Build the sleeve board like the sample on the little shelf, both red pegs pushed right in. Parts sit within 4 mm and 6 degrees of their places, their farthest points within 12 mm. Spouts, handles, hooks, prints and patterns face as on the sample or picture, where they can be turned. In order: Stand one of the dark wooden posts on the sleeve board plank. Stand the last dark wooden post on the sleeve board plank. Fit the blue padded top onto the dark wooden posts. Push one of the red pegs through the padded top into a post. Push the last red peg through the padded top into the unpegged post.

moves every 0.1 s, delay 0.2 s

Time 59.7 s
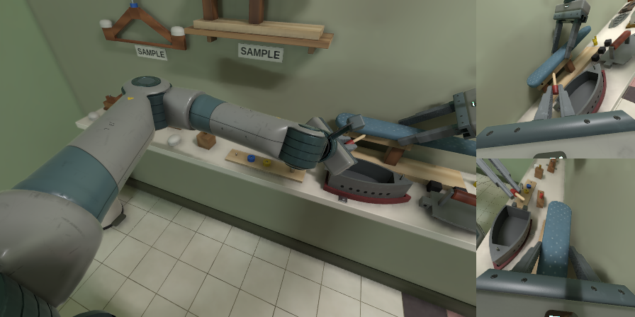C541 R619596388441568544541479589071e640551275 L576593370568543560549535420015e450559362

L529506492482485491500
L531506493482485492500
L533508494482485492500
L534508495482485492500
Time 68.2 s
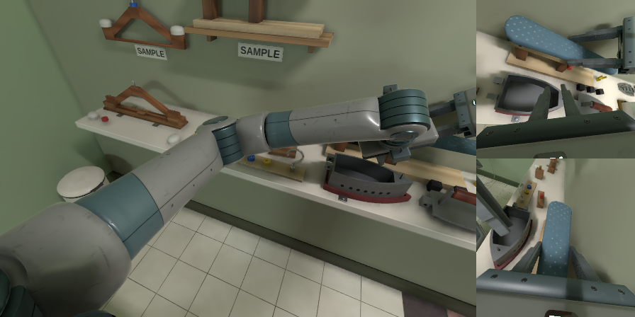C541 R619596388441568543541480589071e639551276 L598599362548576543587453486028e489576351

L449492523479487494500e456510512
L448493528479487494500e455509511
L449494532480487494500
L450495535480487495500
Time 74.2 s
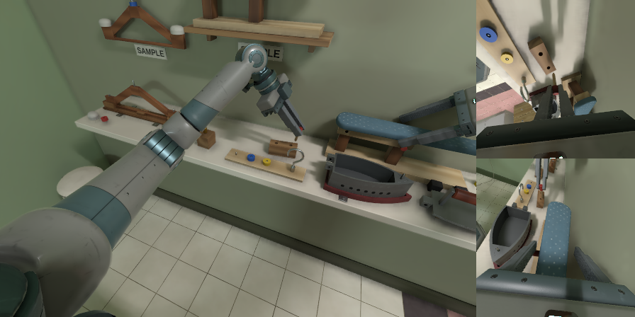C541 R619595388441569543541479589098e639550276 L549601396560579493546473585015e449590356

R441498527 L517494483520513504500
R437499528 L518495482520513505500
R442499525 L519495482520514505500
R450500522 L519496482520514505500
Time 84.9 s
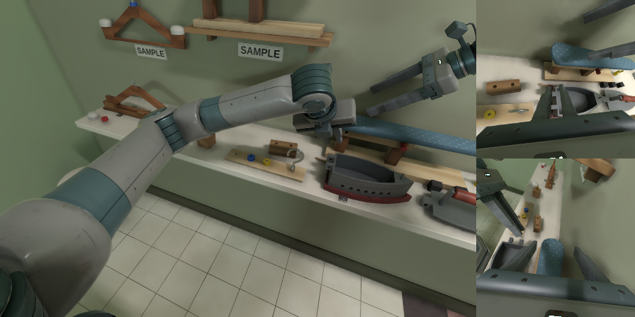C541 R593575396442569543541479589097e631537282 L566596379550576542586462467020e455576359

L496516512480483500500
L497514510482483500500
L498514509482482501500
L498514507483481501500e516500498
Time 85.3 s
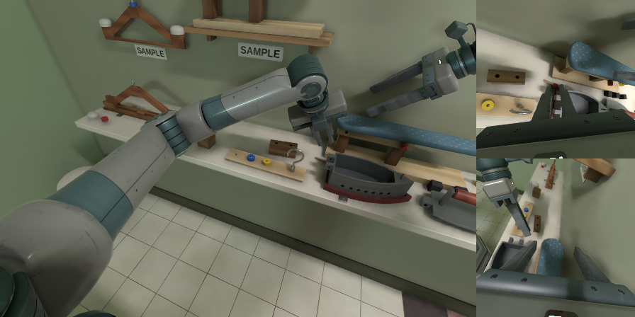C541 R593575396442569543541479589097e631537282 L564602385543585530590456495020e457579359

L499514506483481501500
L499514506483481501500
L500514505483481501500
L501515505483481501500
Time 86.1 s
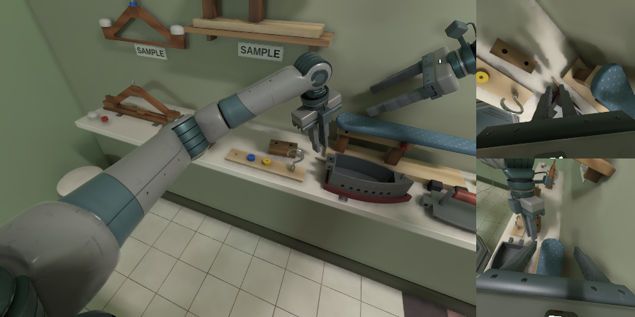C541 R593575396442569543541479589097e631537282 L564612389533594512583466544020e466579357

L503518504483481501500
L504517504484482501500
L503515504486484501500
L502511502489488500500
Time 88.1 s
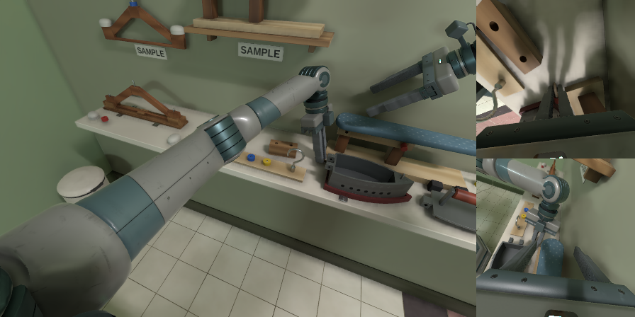C541 R593575396442569543541479589097e631537282 L569626392525595480563500578007e488576351

L498501498
L494500500501501500500
L489499501500503500500
L484499502500506500500
L480498502500508500500
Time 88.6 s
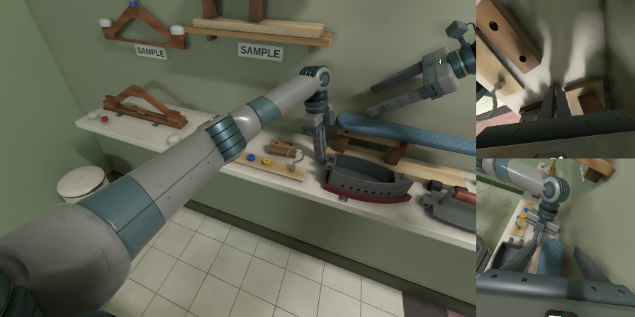C541 R593575396442569543541479589097e631537282 L569626392525595480563500578007e488576351

L479498498500510500500
L479498494500513500500
L480500491500515500500
L484501489500516500522
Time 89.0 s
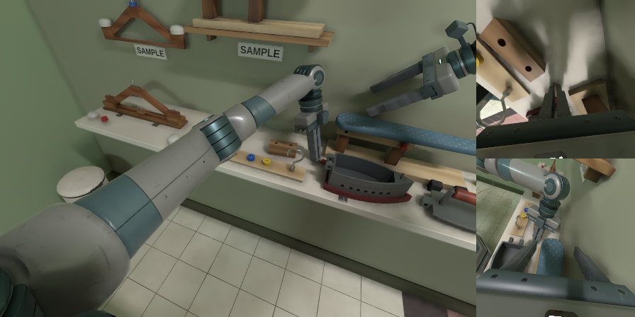C541 R593575396442569543541479589097e631537282 L564626393523595478569500573007e485577352

L489502491500512500500
hold
hold
L498501497500501501500
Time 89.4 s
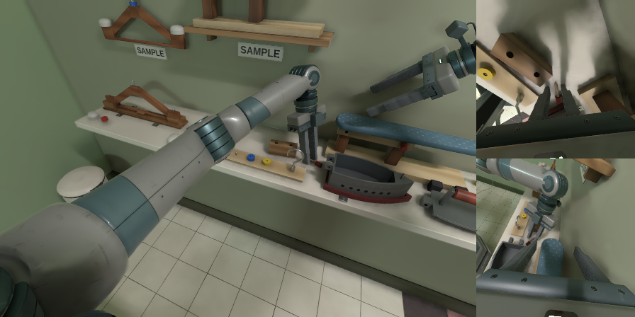C541 R593575396442569543541479589097e631536282 L559626390520595475580500561028e481578353

L501499494506500505500
L504497490512500509500e506495499
L507495486517500512500
L508492486519500514500
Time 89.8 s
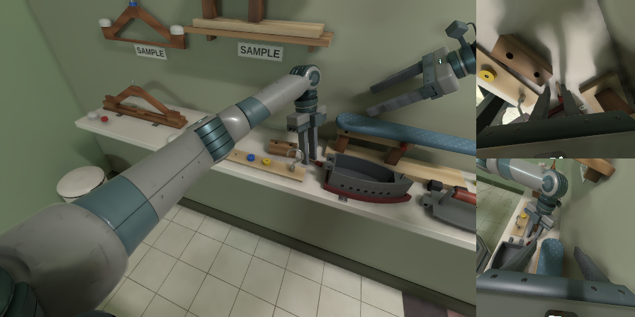C541 R593575396442569543541479589097e631537282 L559626390518595476581500559028e481578353

L508491486519500514500
L508491487518500513500e520485495
L506493491513500509500
hold
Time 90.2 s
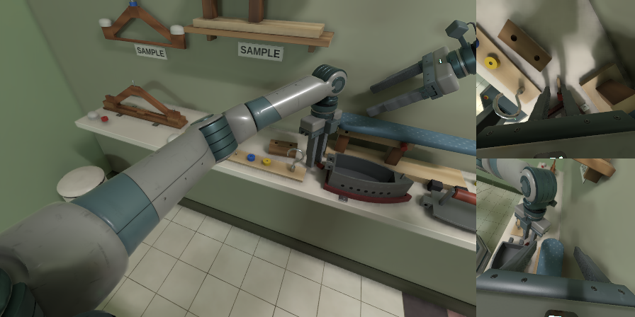C541 R593575396442569543541479589097e631536282 L561625385504600495581500558029e484576353

hold
hold
hold
hold
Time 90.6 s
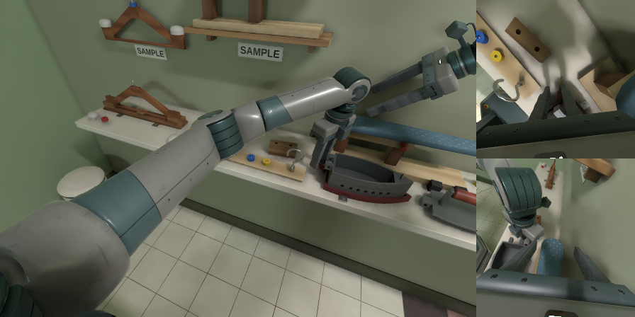C541 R593575396442569543541479589097e631537282 L563623384495600506581500559029e487573352

L502497498500502497500
L504495498499504495500
L506496498498507493500
L507497498498508492500
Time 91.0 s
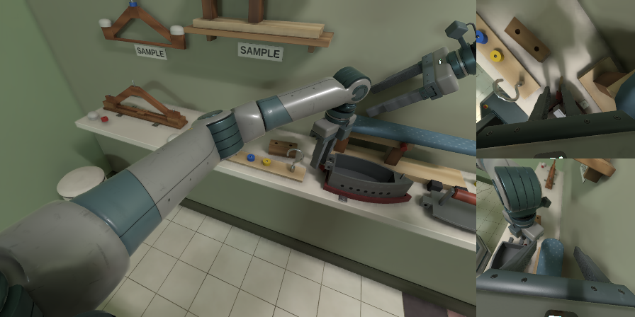C541 R593575396442569543541479589097e631537282 L563623383497600506582499558029e487573352

hold
L502499499499503496500
hold
hold
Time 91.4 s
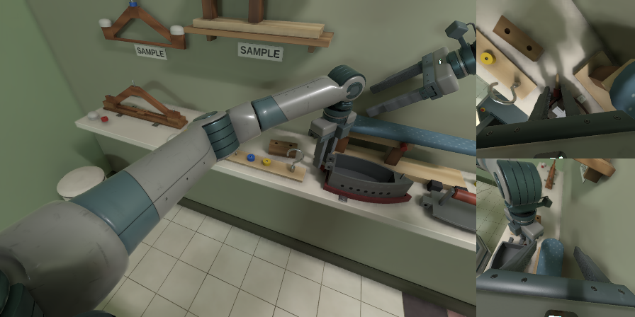C541 R593575396442569543541479589097e631537282 L566623383504600504585494552029e484575353

hold
L500503498
L501508498
L501511498
L501512498
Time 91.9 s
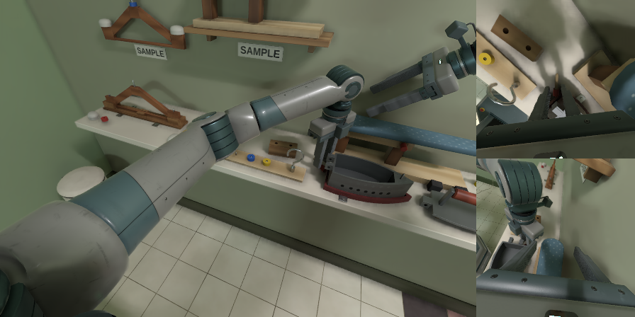C541 R593575396442569543541479589097e631537282 L566623383505600504586493551029e484575353

L501513498500501500500
L501514498500501500472
hold
hold
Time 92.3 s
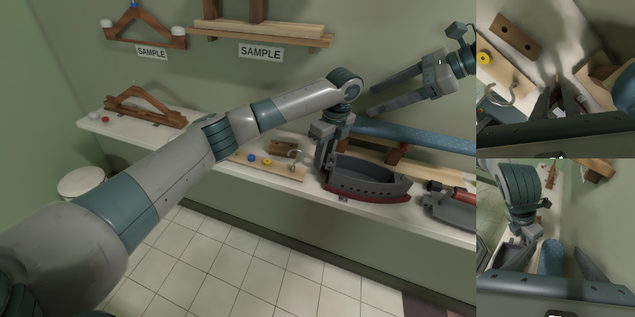C541 R593575396442569543541479589097e632537283 L567624383507600505585492551028e484576353

L500514497
hold
L498510498
L494505500
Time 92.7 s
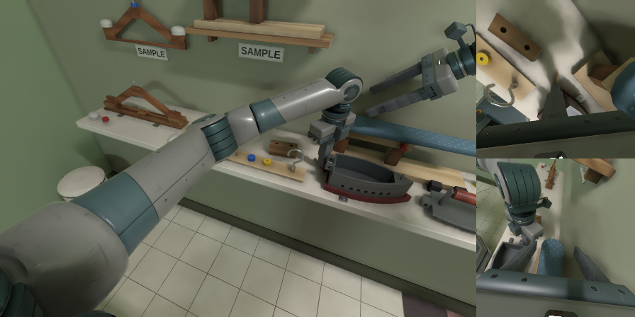C541 R593575397442569543541479589097e631537283 L567624384507600505586491551000e484576354

L489496503499500501500
L485488506
L485487506
L490488503
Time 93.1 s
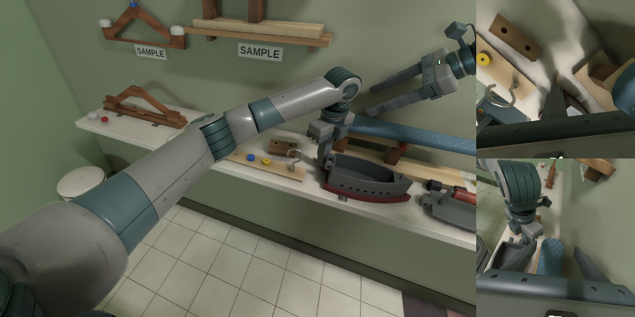C541 R593575397442569543541479589097e631537282 L565623384507600504586492551000e483576353

hold
L498497499
hold
hold
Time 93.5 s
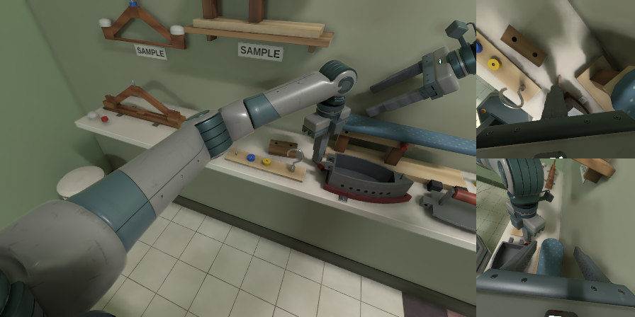C541 R593575396442569543541479589097e631537282 L562620385506600504586492551000e480575354

L499499499500500500526
hold
hold
hold
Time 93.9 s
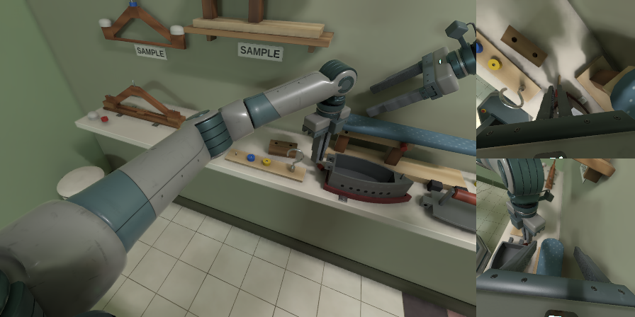C541 R593575396442569543541479589097e631537282 L562620385506600504586493551024e480575354

L501501498500503501500
L505504495499507502500
L508508493498510503500
L509510492498510503500
L506512494499507502500
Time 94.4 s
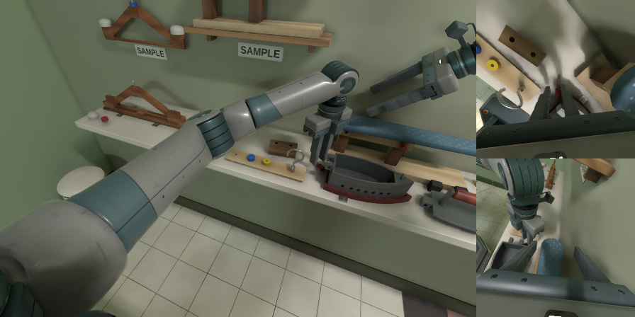C541 R593575396442569543541479589097e631537282 L563621384505600503588494547026e481575354

L504513495
L501513497
L501513497
L501510497
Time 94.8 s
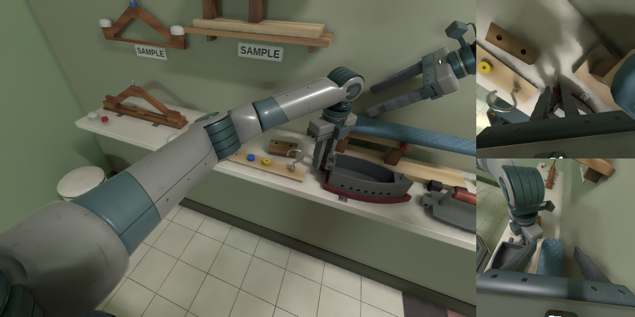C541 R593575396442569543541479589097e631537282 L565624383503600502591497541026e485575352

L501507497500500500474
hold
hold
hold
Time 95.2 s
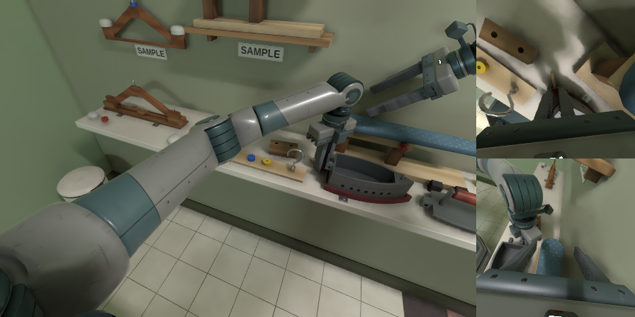C541 R593575396442569543541479589097e631537282 L566627382503600502591497541015e485577352

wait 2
L499498499
L497494500
L493489503
L488483506
L486481506
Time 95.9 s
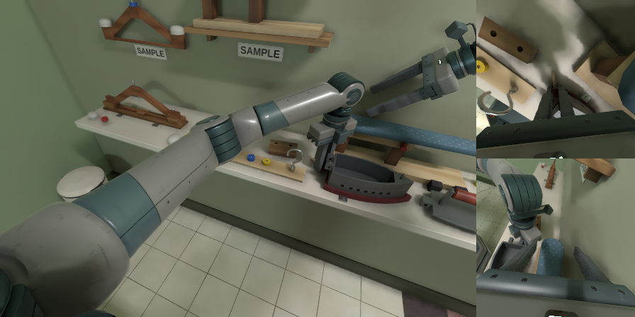C541 R593575396442569543541479589097e631537282 L566627382502600502591497541015e485577352

L487482505
L492488503e497490503
hold
hold
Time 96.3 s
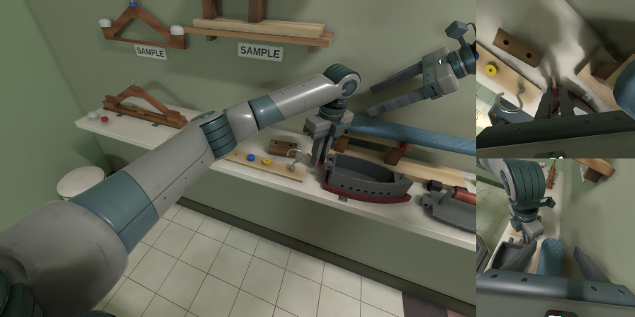C541 R593575396442569543541479589097e631537282 L562622384503600502591497541015e483574353

hold
hold
R501517500500501500500 L496491500501507498500
R503534502500502500497 L493482500502513496500
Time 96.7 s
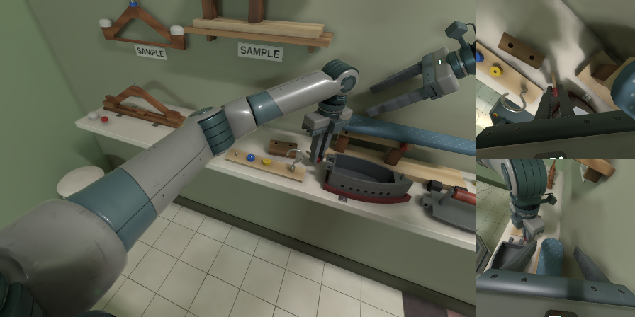C541 R593575396442569543541479589097e631537282 L561620385503600502591497541015e482573354

R505546503 L492474501503519494500
R504544504500500499500 L493471500503521494500
R503536504 L494469499503522493500
R501527504 L497468497504523493500
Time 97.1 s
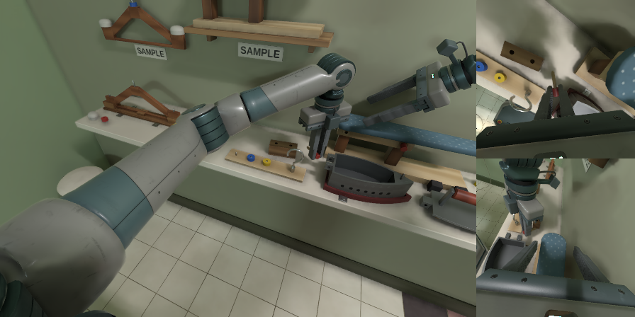C541 R594585397442569544542479588094e632541282 L560615385507600504596492528015e478572355

R501519503 L500468494504523493500
R499512501 L506468490504524493500
R500507499 L515471483503523494500
R499503499500501500460 L525477478503524495500
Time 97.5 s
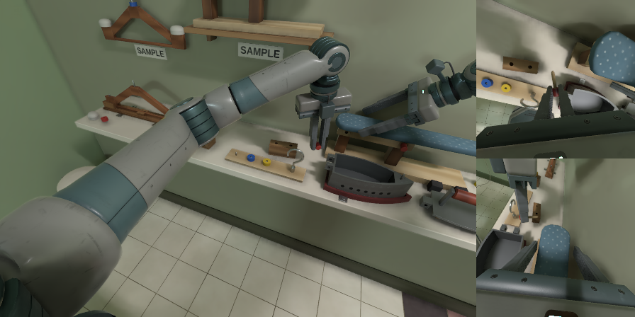C541 R595594399442569543542479589094e632547283 L559606384516599505599484502015e473569357

R500501499500501500460 L534489483503524498500
R499499499500500500460 L539501494504523500500
R500499499500500500490 L537510505503521502500
R500499499500500500490 L530512512503517501500
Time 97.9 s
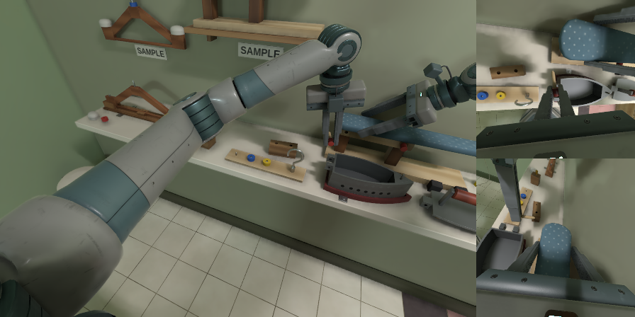C541 R595596399442569544542479588081e632548284 L568599379522598503595480475015e475566357

R500499499500500500490 L519508510502511501500
L508503506502506500500
hold
hold
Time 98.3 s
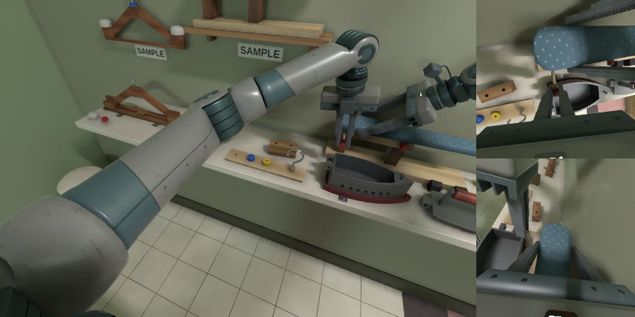C541 R595596399442569543542479588081e631548284 L577603382520598502589482458015e486563353

hold
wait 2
R500502498500500499500 L502499503
R500504497499500499500 L504499506500499500500
R500505497 L506499508
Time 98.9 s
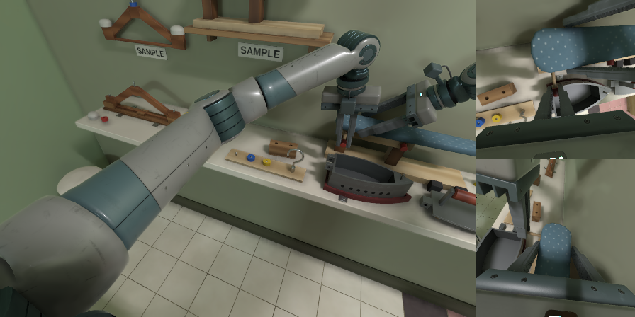C541 R595596399442569543542479588081e631548284 L577603382520598502589483457015e487563353

L505499509
R499505496 L504499510
R499506496498499499500 L504499510501500499500
R498506495 L504499509
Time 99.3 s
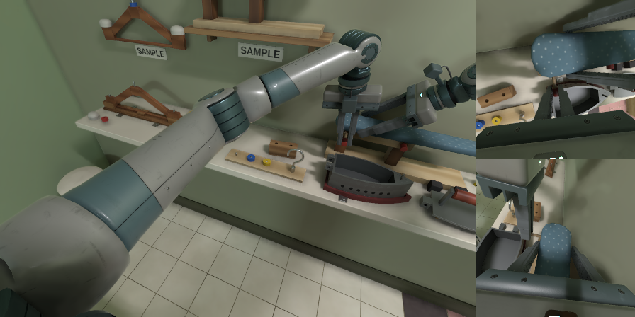C541 R595596399442569544542479588081e632548284 L579603385520598502589483458015e490561352

R498507494 L504499509502499499500
L503499508
L502499506
R498507494497499499500
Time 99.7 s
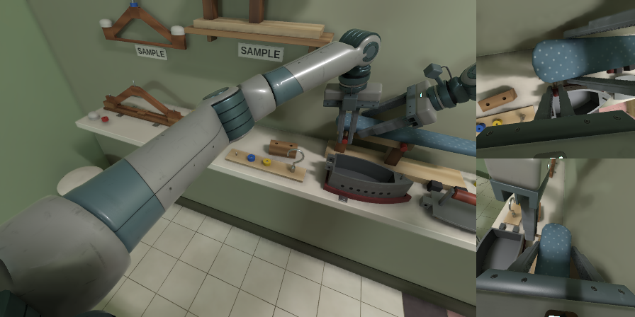C541 R595596399442569544542479588081e632548284 L581603387520598502589483457015e493560351

hold
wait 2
R499506496498499499500 L499499501
R500505497498500499500 L499499500500500500510
L499499499500500500509
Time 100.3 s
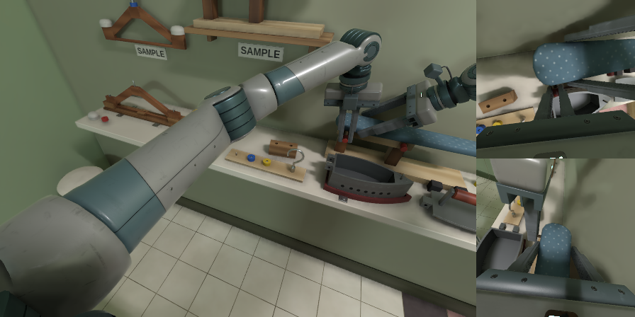C541 R595596399443569544542479588081e632548283 L581603388520598503589483458015e493560351

hold
hold
L499499499501500499500
L498499497505499497500
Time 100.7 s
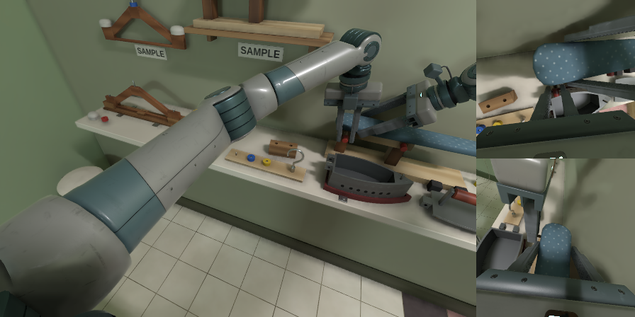C541 R595596399442569544542479588081e632548283 L581603388520598503589483458024e493560351

L496499494510498495500e475511511
L494500491514497493500
L494500489516497492500
L494500488516497492500
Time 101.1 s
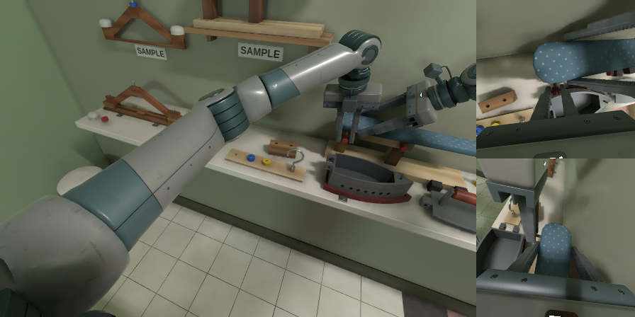C541 R595596399442569544542479588081e632548283 L580603387523597510589483458024e490561352

L495499488516497492500
L495498488515497492500
L494499488514497493500
L496498491510498495500
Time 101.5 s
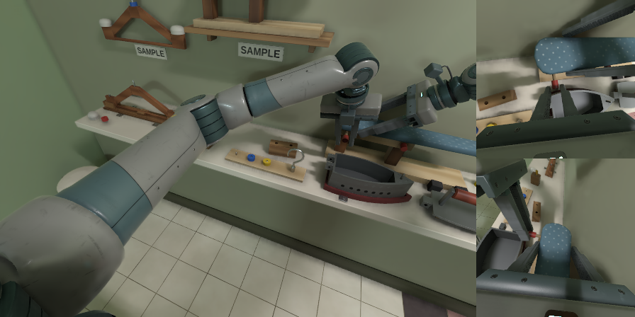C541 R595595399442569544542479588081e632548283 L579603384531591528589483458024e479566356

L497499495506499497500
L499499498
L499499499501500500476
L500499499
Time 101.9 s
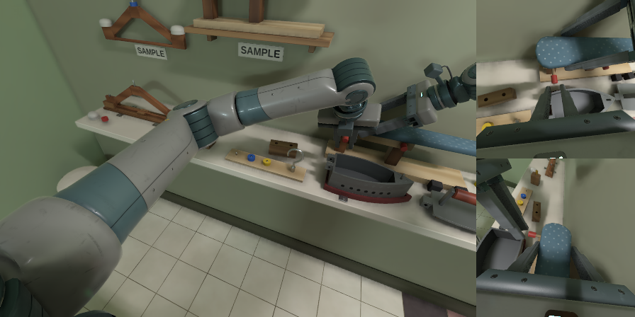C541 R595595399442569544542479588081e632548284 L578602381535585539589482458024e473570357

hold
hold
L500499500
R499505497 L501499503
R499506496498499499500 L502499507
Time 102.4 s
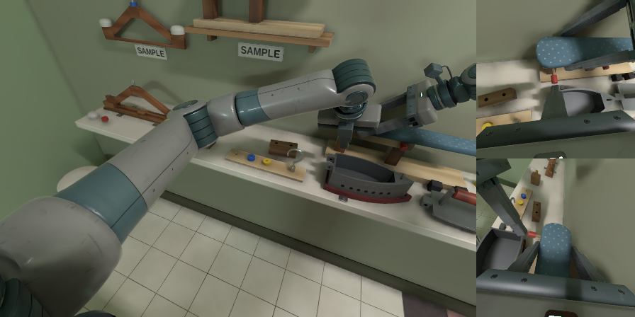C541 R595595399442569544542479588081e632548284 L578602381535585539589483458000e473570357

R498506495 L504499511
L505499513
R498507495497499499500 L507499517501499499500
R498507494 L507499518
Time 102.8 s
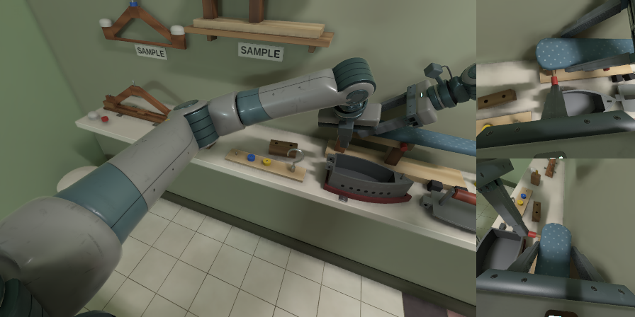C541 R595595399442569544542479588081e632548284 L578602383535585539589483458000e474570357

R497508493496498499500 L507499518
R496509491496497499500 L506499517502499499500
R495509491495497499500 L505499513
hold
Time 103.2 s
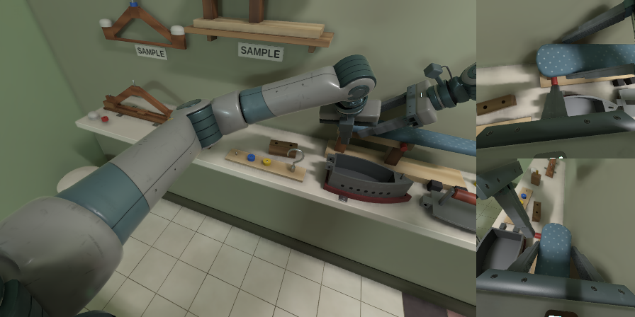C541 R595595399442569544541479588081e632548284 L580602387535585538589483458000e476569357

hold
hold
hold
R498507494497499499500 L499499503502500499500
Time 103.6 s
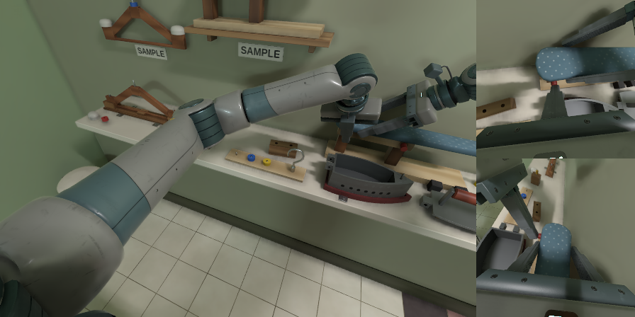C541 R595595399443569544541479588081e632548284 L582602389535586538589483458000e477569357

R500505497498500499512 L496499497501500499500
R500502498499501500500 L491500486
R500499499 L486499475500500500540e489503503
R498490500 L482489467500500500540e487497504
R497489499 L479478465500500500540
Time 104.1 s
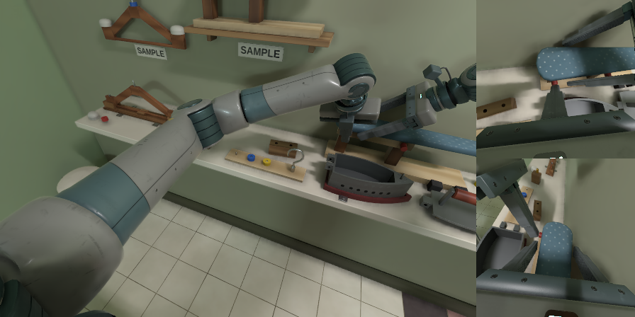C541 R595597398443570543542479589093e632548283 L581602388535585539589482458000e476569357

R497486499 L478472468500500500520
R499481498 L480472470
R506472494 L483476475
R512465488 L486480480
